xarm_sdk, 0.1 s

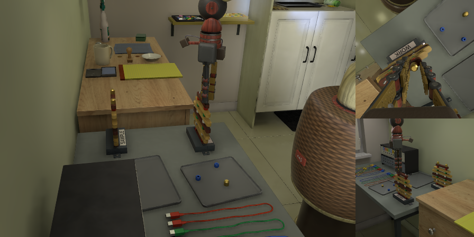R 499 -134 981, -1 0 -100, 44 90 -1, 22. Base. Camera 735 781 1384, -14 -88 -46, -99 14 3
arm.set_servo_cartesian([498.5, -134.3, 980.5, -179.7, -0.4, 153.9])
arm.set_gripper_position(139)
base.move(0.0, 0.0, 0.0)

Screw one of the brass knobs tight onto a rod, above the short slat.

arm.set_servo_cartesian([498.4, -134.3, 980.5, -179.7, -0.4, 153.8])
arm.set_gripper_position(0)
base.move(0.1, 0.0, 0.0)
